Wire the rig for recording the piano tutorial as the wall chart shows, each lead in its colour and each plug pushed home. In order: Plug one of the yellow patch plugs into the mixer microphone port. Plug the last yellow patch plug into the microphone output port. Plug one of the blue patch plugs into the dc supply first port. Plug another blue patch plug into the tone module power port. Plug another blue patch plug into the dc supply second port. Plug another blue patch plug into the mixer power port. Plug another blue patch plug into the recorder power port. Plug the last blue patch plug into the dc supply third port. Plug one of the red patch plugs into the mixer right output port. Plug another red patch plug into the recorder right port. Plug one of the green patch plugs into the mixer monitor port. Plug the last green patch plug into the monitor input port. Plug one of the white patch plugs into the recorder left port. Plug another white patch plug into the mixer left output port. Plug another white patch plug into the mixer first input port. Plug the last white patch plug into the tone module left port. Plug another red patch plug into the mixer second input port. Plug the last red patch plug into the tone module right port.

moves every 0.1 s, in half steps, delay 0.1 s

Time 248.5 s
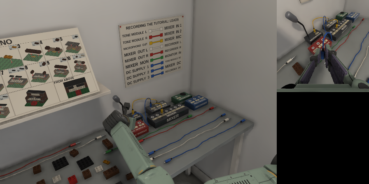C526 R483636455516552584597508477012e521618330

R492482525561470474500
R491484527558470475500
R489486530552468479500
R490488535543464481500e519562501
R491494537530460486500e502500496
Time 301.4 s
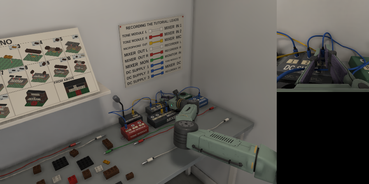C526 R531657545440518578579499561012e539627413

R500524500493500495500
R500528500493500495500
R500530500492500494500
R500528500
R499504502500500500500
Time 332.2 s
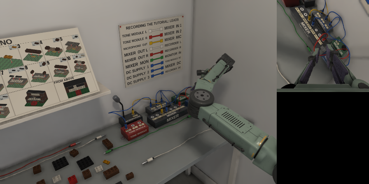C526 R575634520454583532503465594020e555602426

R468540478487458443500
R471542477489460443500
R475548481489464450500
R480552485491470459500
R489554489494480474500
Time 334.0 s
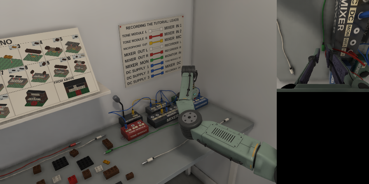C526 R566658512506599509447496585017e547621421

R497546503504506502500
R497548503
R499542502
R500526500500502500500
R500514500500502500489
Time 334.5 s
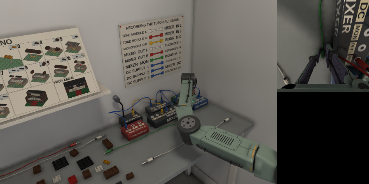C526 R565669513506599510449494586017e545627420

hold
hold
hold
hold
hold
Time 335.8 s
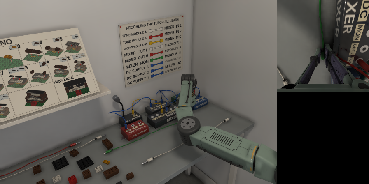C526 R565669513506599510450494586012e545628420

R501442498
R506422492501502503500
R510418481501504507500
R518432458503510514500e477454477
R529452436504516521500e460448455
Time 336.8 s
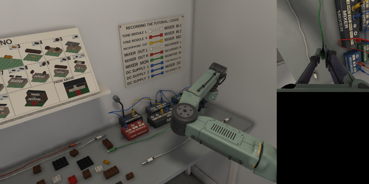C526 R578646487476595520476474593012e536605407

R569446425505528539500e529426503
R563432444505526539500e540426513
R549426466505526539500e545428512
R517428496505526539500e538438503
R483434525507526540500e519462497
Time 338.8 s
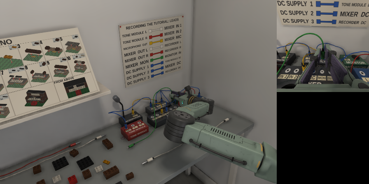C526 R543640522445511583583499555012e530605398

R500556500
R501536498
R500520500500500500500
hold
R500502500
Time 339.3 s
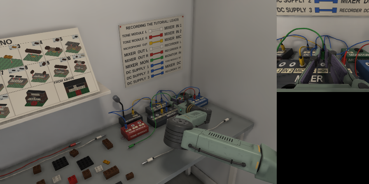C526 R543650522447510584584500554012e529613399

hold
hold
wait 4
R500502500
R500506500503500499500
R500510500
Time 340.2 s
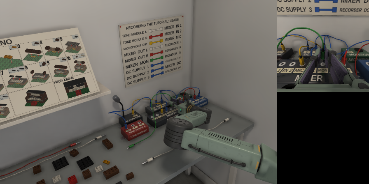C526 R543651522446510584584500554012e529614399

R500512500503500499500e501506503
R500512500e501506503
R500512500502500501500e501506503
R500512500
R500512500
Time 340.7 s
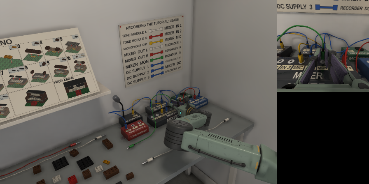C526 R542654522447509584584499554012e529616399

R500512500
R500514500
R500516500498500499500
R499518502496500498500
R499518502495500496500
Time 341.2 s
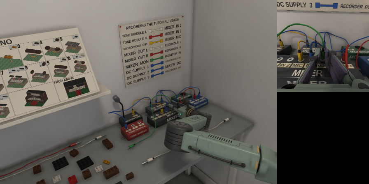C526 R543656522447508584584499554012e530617400

R499520502495500496500
R499524502494500498500
R499528502493500497500
R499530502
R499528502493500495500
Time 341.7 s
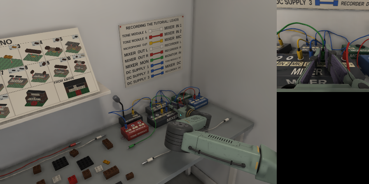C526 R542657522446510584584499554012e530618400

hold
R499504502498500499500
R500504500496500498500
hold
hold
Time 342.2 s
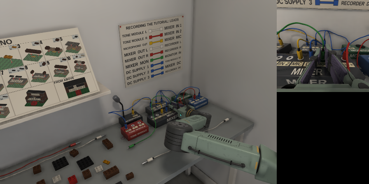C526 R542657522446510584584499554012e530618400

hold
hold
R500506500496500498500
R500506500496500498510
R501506498498500499508
R500502500
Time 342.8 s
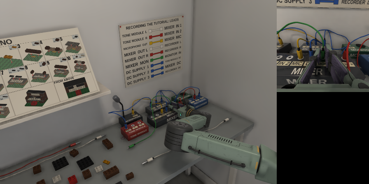C526 R542658522446512584584499554016e530618400

hold
R501498498
R505498493
R507494488
R513484479
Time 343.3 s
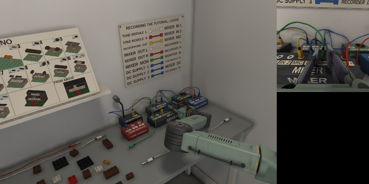C526 R543657521447512584584499554020e529618399

R519472471
R525452461
R530432454
R525416452501504498500
R517410451503508499500e485436444
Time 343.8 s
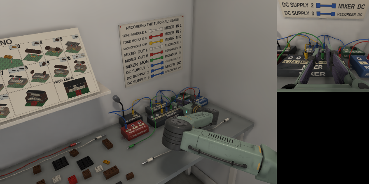C526 R549646512447512584584499554020e527611395

R498424454506514500500
R482446460509520499500
R459466463513530499500
R446478464518538499500
R440486462518538499500
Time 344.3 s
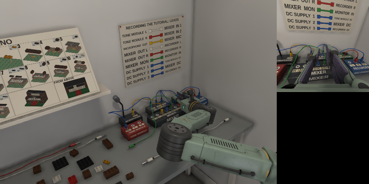C526 R545630500464505593593494536020e521601373

R442490463515538500500
R443494461508538501500
R437500458499536502500
R435504458487532505500
R437508458475528507500
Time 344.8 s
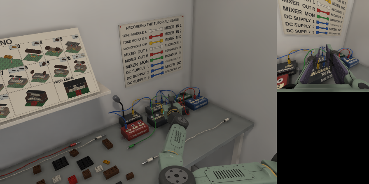C526 R530628490496499600600492504020e518616342

R439510459467524510500
R443514461465522511500
R442518463460524513500
R442522463454524516500
R446524462449526522500
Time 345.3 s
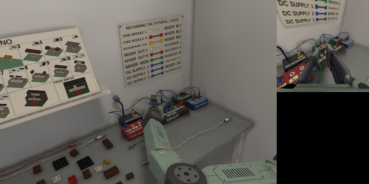C526 R514632480516530594599501483020e521605334

R448524463445528527500
R452524465443528528500e510434569
R455524468444528531500e505460576
R453530467440528533500e499486584
R453534467440528533500e496504592
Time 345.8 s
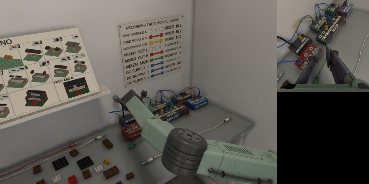C526 R501638470523574563589510456020e524588347

R453536467438530533500e501504600
R457536469441528532500e512494601
R455536468440528533500e521488604
R455538468440530533500e525494600
R460542472448526530500e521502585
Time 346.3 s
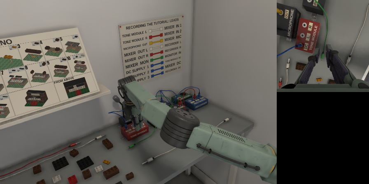C526 R488647461507599510572503431020e525588372

R470546479458520523500
R479550487471514516500
R490550493483510510500
R496542498
R500528500
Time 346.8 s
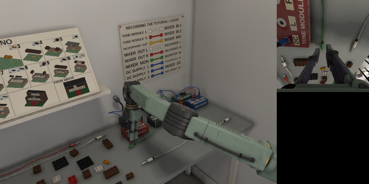C526 R482659457491598483562492422020e528591386

R500514500
R500506500
hold
hold
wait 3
R503512499502500501500
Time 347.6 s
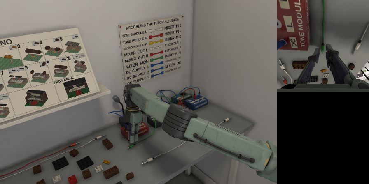C526 R482661457490598483562492422020e528592387

R504524500502502501500
R503534497501502503500
R503536499
R501528498502500501500
R500518500502500501487
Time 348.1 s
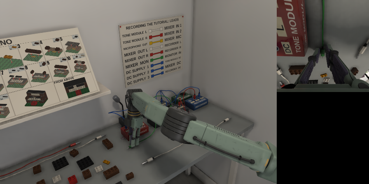C526 R483668456489598484561494421020e527594385

hold
hold
hold
hold
hold
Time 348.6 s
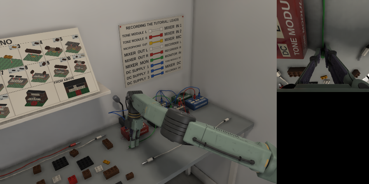C526 R482670456489598484561494421012e526595384

hold
hold
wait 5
R500494500
R500486500
R500464500
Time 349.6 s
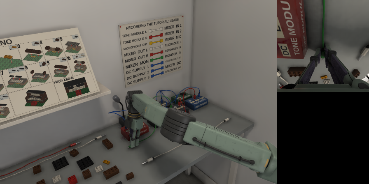C526 R483669456489598484561494421012e526595384

R502444501501500498500
R506420502504500495500
R512408507509498493500
R526410515523496486500e498476464
R538422523538494477500e485494444
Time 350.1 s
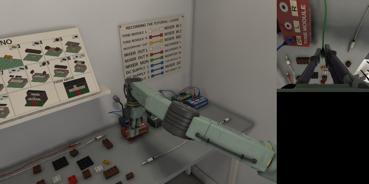C526 R485650458492599490561497421012e528588383

R551436528550492469500e472520421
R561444536559492462500e468538411
R559452540559492462500
R558456542559492462500
R560460547562492461500
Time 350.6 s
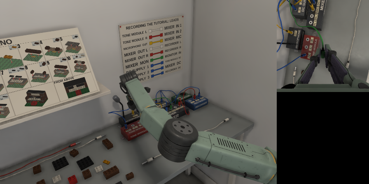C526 R499634466520591536569514428012e522592364

R559460551565490460500
R559460555565490458500
R560460558565490458500
R559464562565490460500
R556466563566490461500
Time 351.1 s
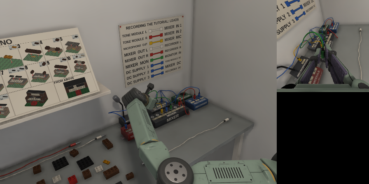C526 R514624480539546579581523446012e518615349

R556468567567490459500
R556472569565490460500
R556476573555486467500
R559478581544482473500
R561482591525478482500
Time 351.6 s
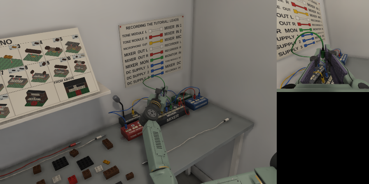C526 R528616498536487592593518467012e523651356

R564486601509474489500e487450557
R562490604499470493500
R558498605492470494500e470328572
R555506612489468495500
R546514613486464496500
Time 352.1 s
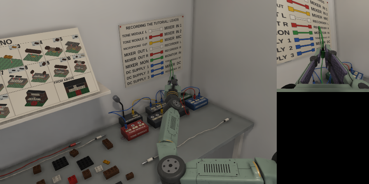C526 R544613525512481597599511490012e521636373

R542520607483462495500
R538530601479458489500
R532548594474450485500
R528566588471444481500
R524582573473448482500
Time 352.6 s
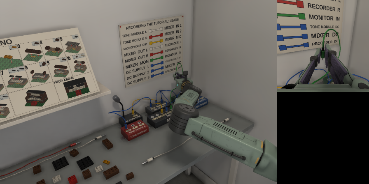C526 R554621551475498597597504525012e535604406

R522596557475454483500
R516600535481466488500
R512592518488480493500
R504578506494490498500
R502558501
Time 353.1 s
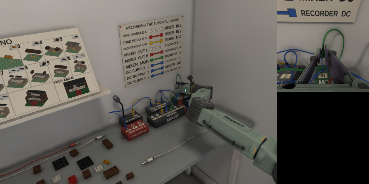C526 R558644562448518583585500553012e557610429

R503538499
R503520499
R500508500
hold
hold
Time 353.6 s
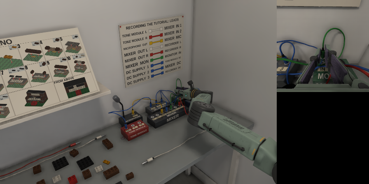C526 R558651562447518583584500554012e558616430

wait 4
R506506502501500498500
R509512504
R509516504501500498500
R502516501501498498500
R492510492500492500500
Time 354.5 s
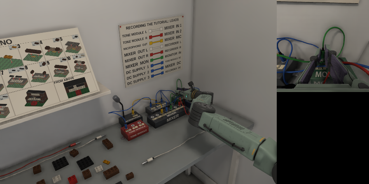C526 R559653563447518583584499554012e559617431

R486504487500486500500
R482500486500482500500e514496508
R480500485500480500500
R481500483500480500500
R482502481500480500500
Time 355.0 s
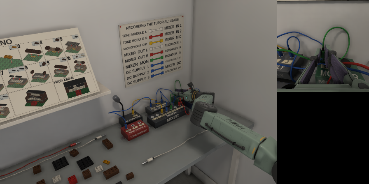C526 R555654560436518575576499565012e562618433

R482500481500478500500
R483498484500480500500
R489494489500486500500
R494488493500492500500
R504482502500502500500
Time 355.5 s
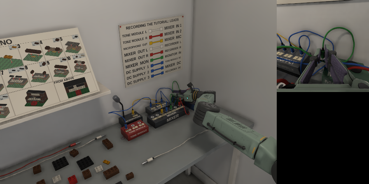C526 R551653556426518564565498576012e565619434

R512482512500512500500
R518490519500524500500
R522498525500532500500
R527502524500536500500
R524502521500530500500
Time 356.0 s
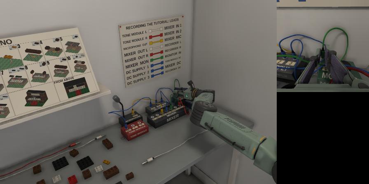C526 R555651560438518576577498563012e562617432

R514502513500520500500
hold
hold
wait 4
R500502500
R500508500
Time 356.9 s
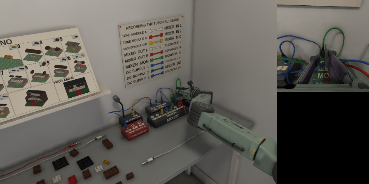C526 R558651562447518583584498554012e558616430

R500512500
R499512502
R499510502
R500512500e504498502
R500512500e504498502
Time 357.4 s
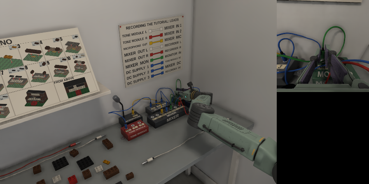C526 R558653562447518583584498554012e558618430

R500510500e502502501
R500512500498500499500
R500514500
R499516502496500498500
R499520502494500498500
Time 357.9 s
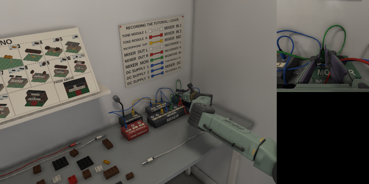C526 R558655562447518583584499554012e559618431

R499518502495500496500
R500522500495500496500
R500526500493500497500
R499528502491500496500
R497532501492500494500
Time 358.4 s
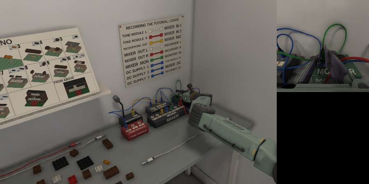C526 R558656562448520583584499554012e559618431

R497532501
R499506502500500500500
R499502502498500499500
hold
hold
